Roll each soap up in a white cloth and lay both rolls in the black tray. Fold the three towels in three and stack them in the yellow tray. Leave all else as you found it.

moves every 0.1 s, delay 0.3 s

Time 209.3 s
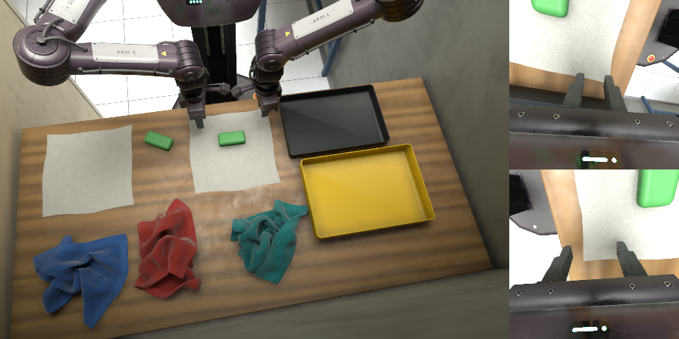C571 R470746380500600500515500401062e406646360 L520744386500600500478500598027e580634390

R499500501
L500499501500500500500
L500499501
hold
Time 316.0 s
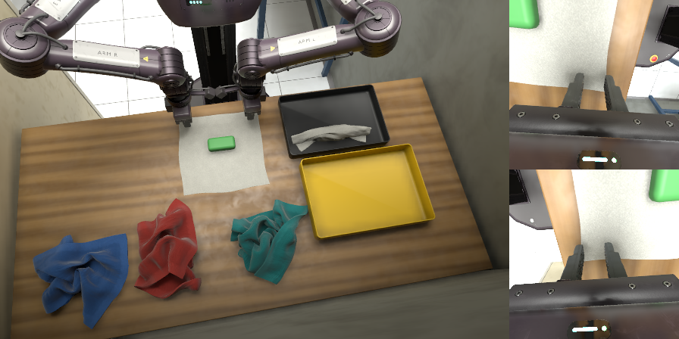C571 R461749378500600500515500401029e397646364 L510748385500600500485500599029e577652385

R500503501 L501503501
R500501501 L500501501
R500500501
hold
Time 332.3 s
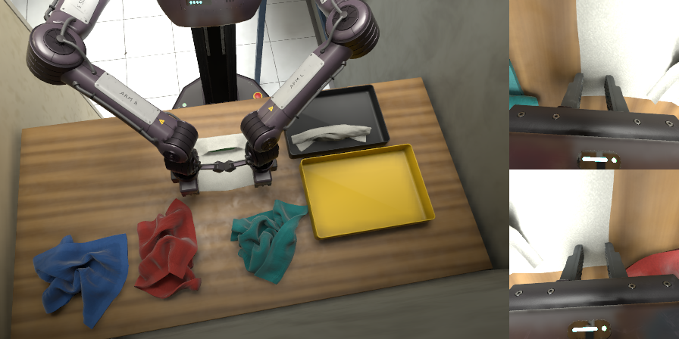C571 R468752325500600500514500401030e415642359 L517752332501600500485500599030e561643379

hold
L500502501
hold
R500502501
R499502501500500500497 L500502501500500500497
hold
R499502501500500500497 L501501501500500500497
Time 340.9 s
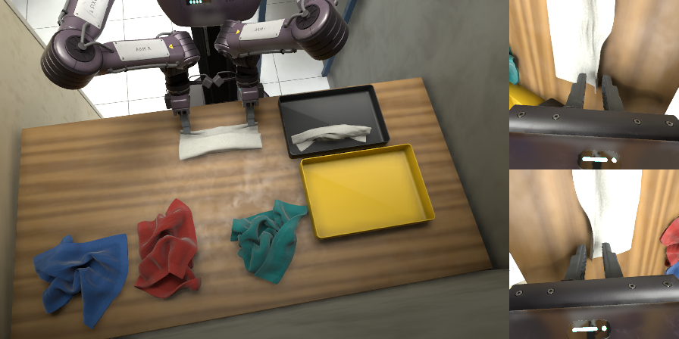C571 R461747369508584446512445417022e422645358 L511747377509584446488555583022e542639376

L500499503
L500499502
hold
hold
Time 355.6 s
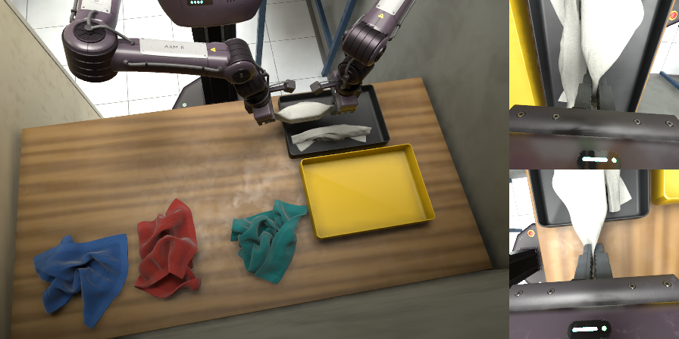C571 R530728372533594505515500401004e438640359 L576729379500600500485500599007e612641441

R522506507 L523506507
R517510505 L518510505
R513512504 L515512504
R509513503 L510512503
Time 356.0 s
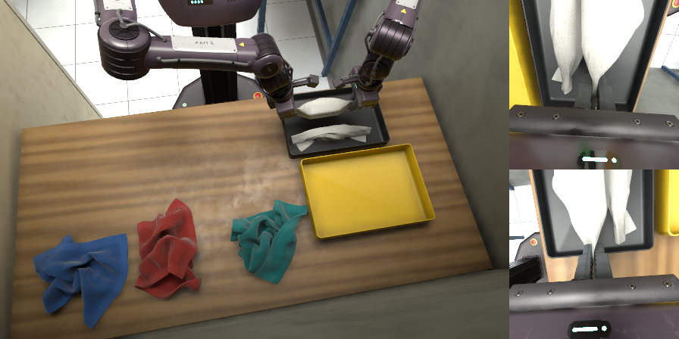C571 R544729375533594505515500401004e451641362 L590730382500600500485500599007e613648450

R506513503 L506512503499500499500
R502513503 L503513504
R499513504 L500513504
R498513506 L498512506
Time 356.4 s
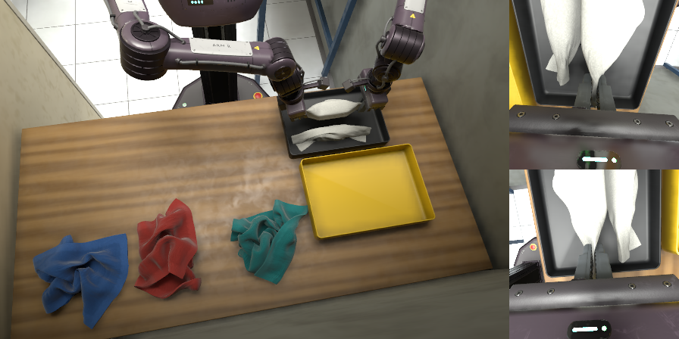C571 R550735377533594505515500401004e457646364 L596736383500600500485500599007e613650452

R497512507 L498511507
R497510509 L498510510
R497508512 L497508512
R497507513e504502501 L497507513
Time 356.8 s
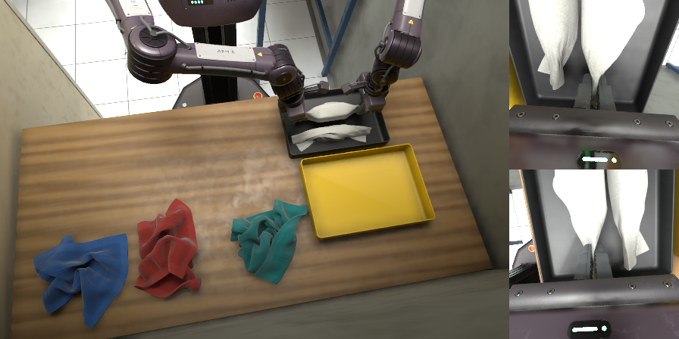C571 R550741378534594505515500401004e458650364 L596742385501600500485500599007e613652454

R496507513 L497506513
R496506513 L497506513e499503508
R496506512 L497506512
R497505510 L497505510
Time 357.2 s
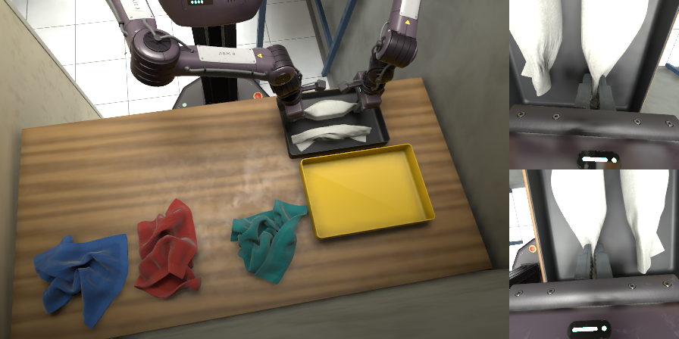C571 R550745383534594505515499401004e459651365 L596746390501600500485500599007e612655459

R498504508 L498504508
R498503505 L499502505
R498502503 L499501503
hold
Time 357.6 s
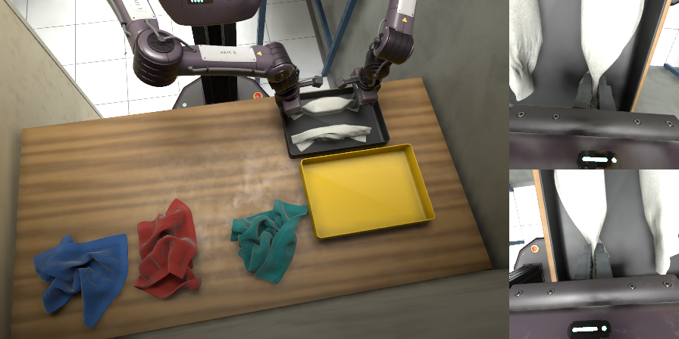C571 R549748388534594505515499401004e460653365 L595749395501600500485500599007e612656463

Le502496497
R499500501
Le502496496
hold
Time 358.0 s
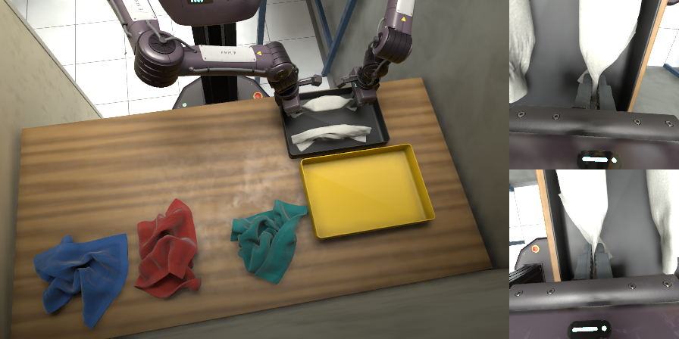C571 R549749389534594505515500401004e460653365 L595750396501600500485500599007e612656463

hold
hold
hold
hold
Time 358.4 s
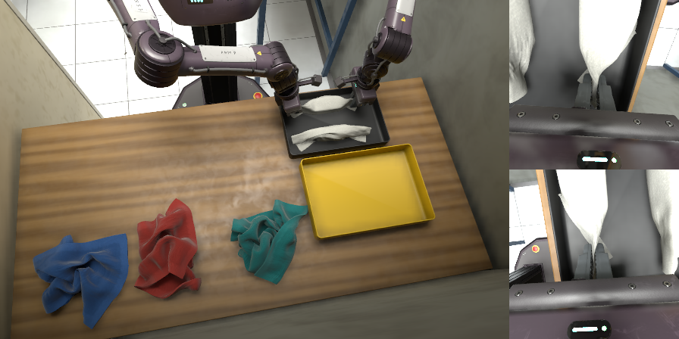C571 R549749389534594505515500401004e460653365 L595750396501600500485500599007e612655462

hold
L498499501
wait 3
Re499508500
Re495523499
Re490534499
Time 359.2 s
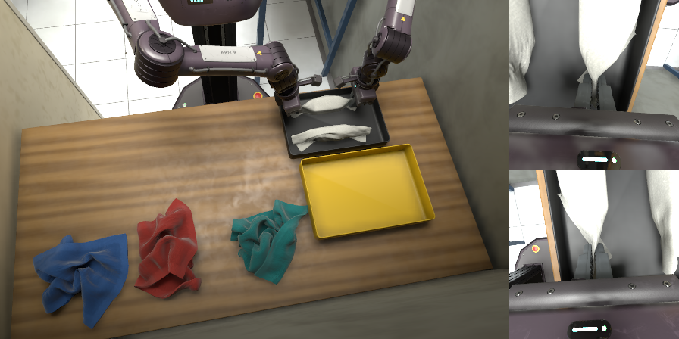C571 R549749389534594505515500401004e460653365 L594750396501600500485500599007e612655463

Re491538502 L499499500
Re493536505
Re494535507
Re495535510
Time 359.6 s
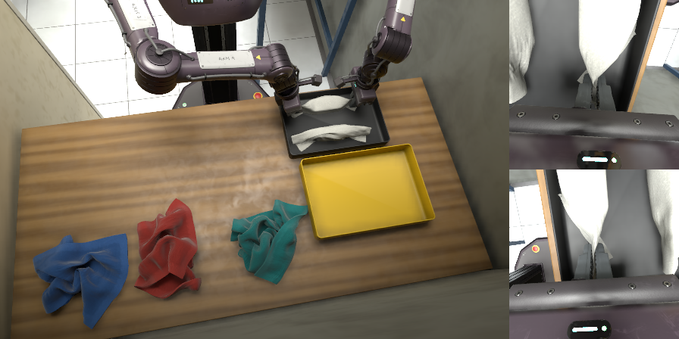C571 R549749389534594505515500401004e457662365 L594750396501600500485500599007e612655463

Re496534512
Re497533515
Re499528515
R499498500499501500500 L499497500499500500500
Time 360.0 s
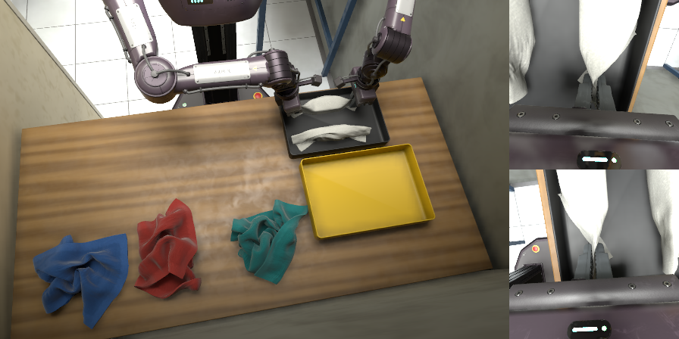C571 R549749389534594505515500401004e453681369 L594750396501600500485500599006e612655462

R499495499498501499500 L499495499498500500500
R499492497497500499500e502489494 L500491497497500500500
R499489495495501499500e503484492 L500488495495501500500e498500508
R499487493493502499500e503482492 L499488494493501499500e497499512
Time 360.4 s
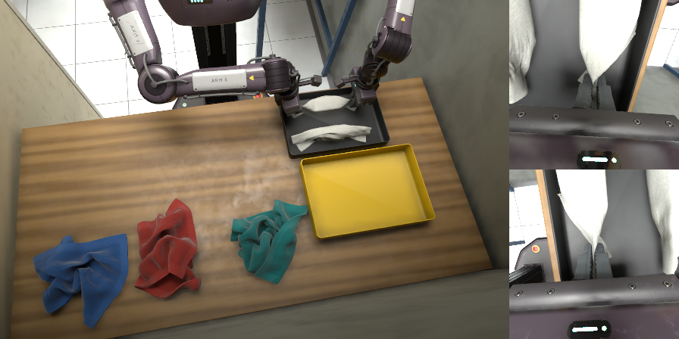C571 R549749389534594504515499401004e452688372 L594749395500600499485501599006e612656464

R499488493491502498500e504485494 L500488493491500498500e495501517
R500490491488502498500 L501490490487500498500e492505523
R501493490486502498500 L501493490485500498500e489507527
R501494490485503497500 L501493490484500497500
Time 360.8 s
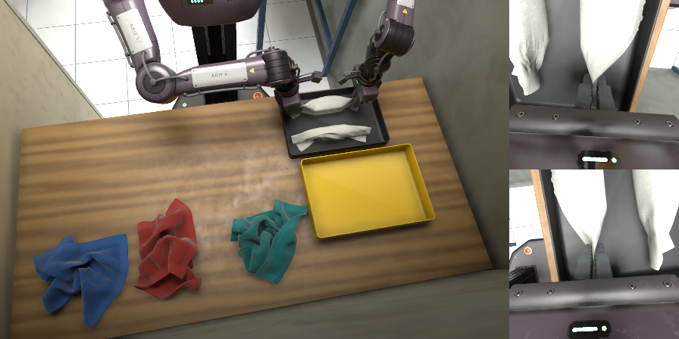C571 R549744386535593495513490401004e453681369 L594745393501599490486510598006e610656470

R500495490484503497500 L501495490484500497500
R500496490484503497500 L500497490484500497500
R500499492484503497500 L500499493484500497500
R500502496486502497500e507505506 L500501496486500498500
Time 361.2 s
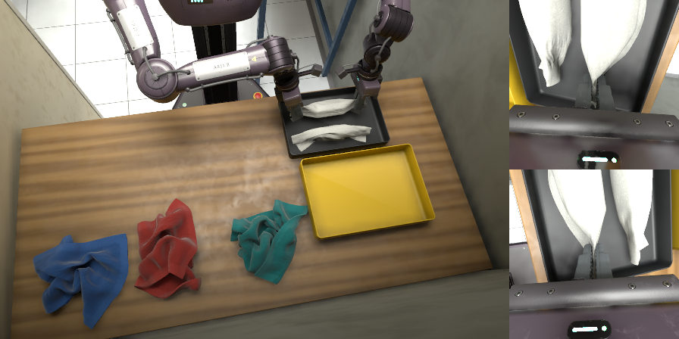C571 R549742381538589474508469405004e455678368 L595742388504595468487532594005e605659483

R499504499489502497500e505508506 L500503499488500498500
R498506502492502498500 L499505502491500498490
R498506505494501499500 L499506505494500499500
R497506508 L498506508
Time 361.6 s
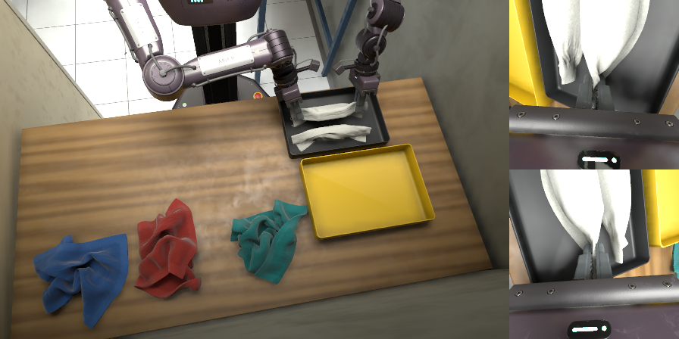C571 R550742378540579454503448414004e458679370 L596742385507585448488552584005e597661494

R497505509 L498506510
R497504510 L498504510
R497504510e500511506 L497503510e492502508
R497504511e498514507 L497503511
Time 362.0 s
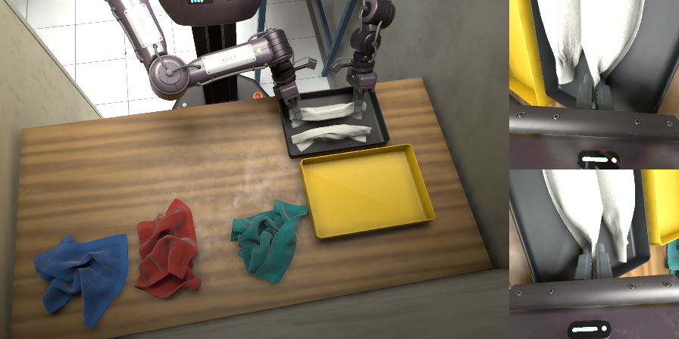C571 R550745380540575448502442418004e460681372 L595745387508581442489558580004e594662498

R497503511e499513507 L497503511
R497502510e500512507 L497503510e496495505
R497502508e499511506 L498502508e499492502
R498501505 L499501505e502492500
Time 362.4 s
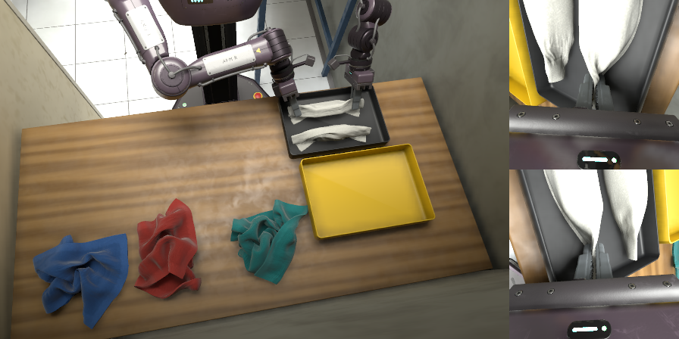C571 R549747385540575448502443418004e459686375 L595747392508581442489558580004e590661503

R498500503 L499500503e504492497
R498500502 L499500503
hold
hold
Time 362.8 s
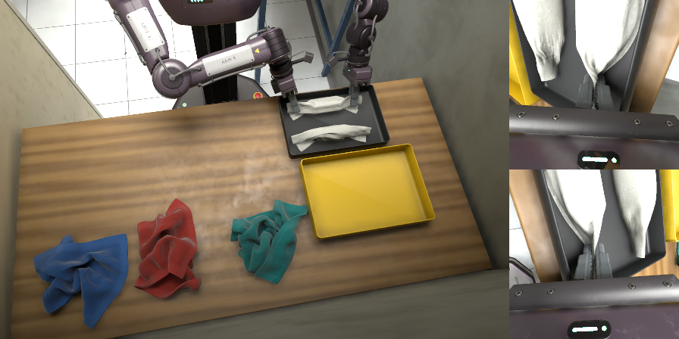C571 R548748388540575448502443418004e459689376 L594748394508581442488558580004e590658503

R499500501500500500520 L500499500499499500520
hold
Re499505503 L500499501500500499500
R498498501
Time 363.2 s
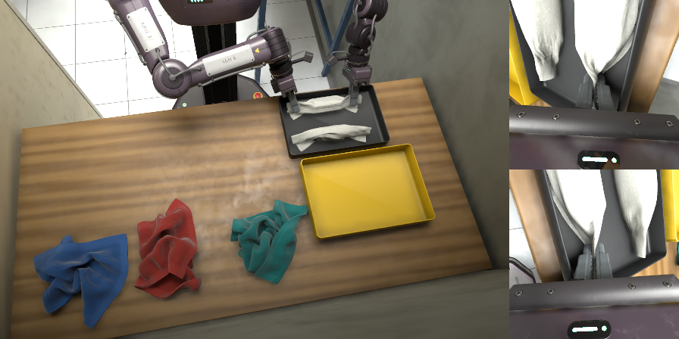C571 R548748388540575448502443418004e459690376 L594748395508581442488558580004e590657503

R498498501
hold
hold
L499499500
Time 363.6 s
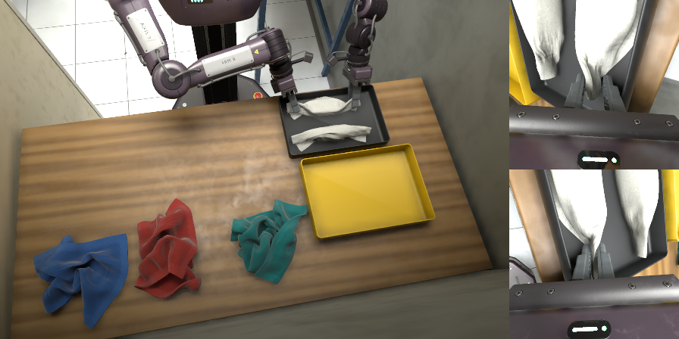C571 R548748388540575448502443418021e458691377 L594748395508581442488559580024e590658503

R499499500e498505503 L499498500
Re496508505 L499497500
R499498501 L499497501
R499497501e498505503 L499497501
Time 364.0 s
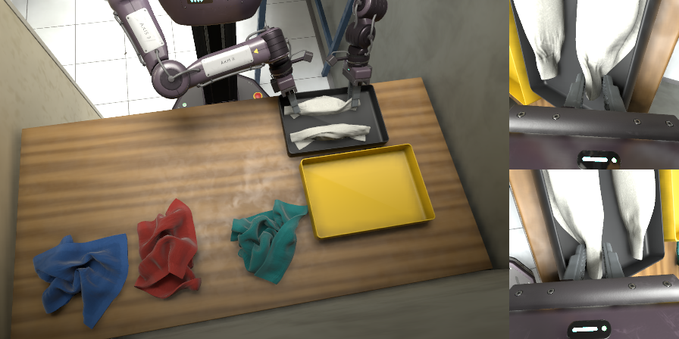C571 R548747388540575448502443418024e458692377 L594748395508581442488559580024e590658503

Re497506503
hold
R499498500
hold
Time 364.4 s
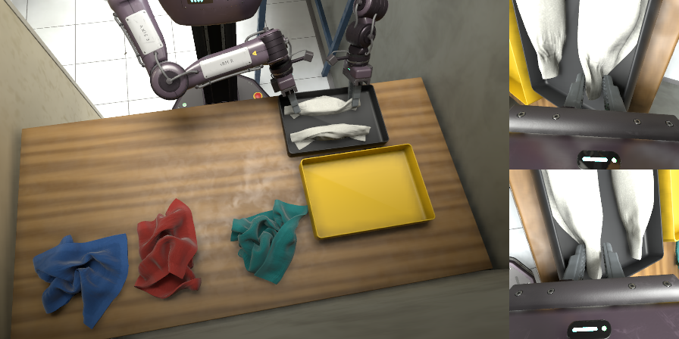C571 R548747388540575448502443418024e457694378 L594747395508581442488559580024e590657504

hold
hold
hold
hold
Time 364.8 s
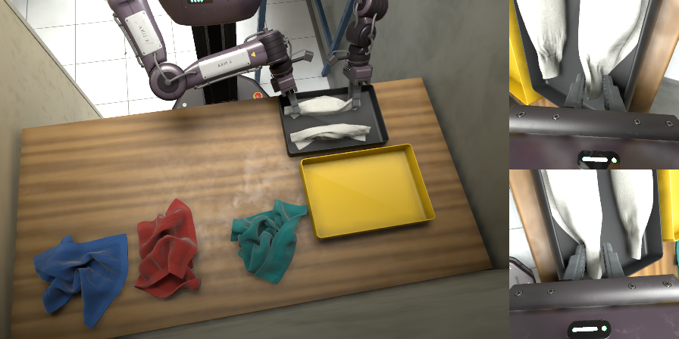C571 R548747388540575448502443418024e456695379 L594747395508581442488559580024e590657504

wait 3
L499499501e508488494
Le514478486
Le515475484
Le513479485
Le512479485
Le511481484
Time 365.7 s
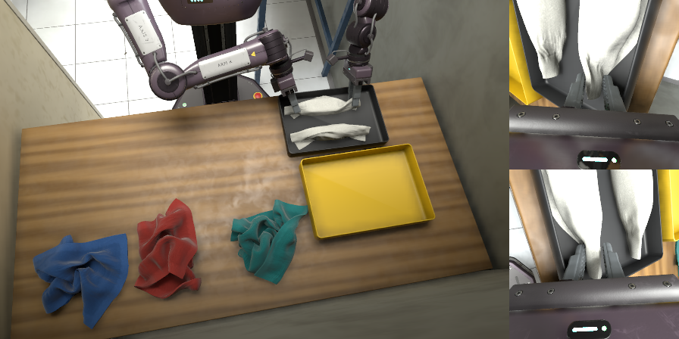C571 R548747388540575448502443418024e456695379 L594747395508581442488559580024e594650499

Le510483484
Le509485484
Le509484483
Le508485483
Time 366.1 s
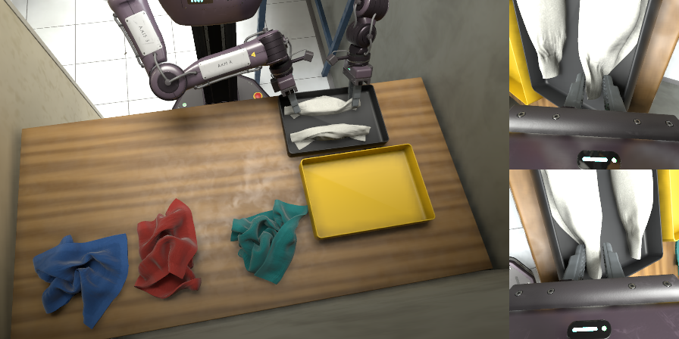C571 R548747388540575448502443418024e456695379 L594747395508581442488559580024e599641492

Le507487484
Le506488484
Le505490485
Le505490484
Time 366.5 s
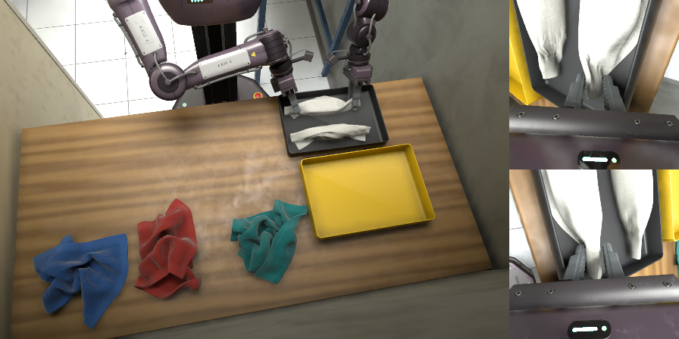C571 R548747388540575448502443418024e456695379 L594747395508581442488559580024e602635485

Le505489483
Le504491485
Le504491484
Le504491483
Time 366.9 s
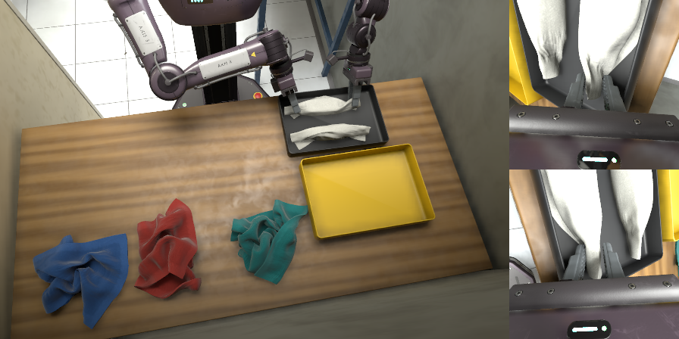C571 R548747388540575448502443418024e456695379 L594747395508581442488559580024e604629478

Le503492483
Le503492483
Le502494486
Re507490496
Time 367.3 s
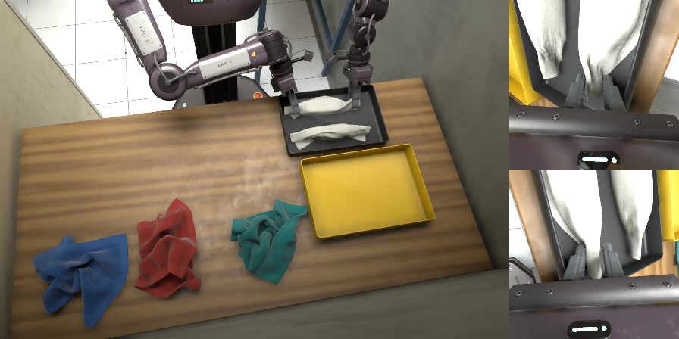C571 R548747388540575448502443418024e456695379 L594747395508581442488559580024e605626473

Re512482493
Re514478493
Re513479494 L499499501
R498497502e510484496 L498497502
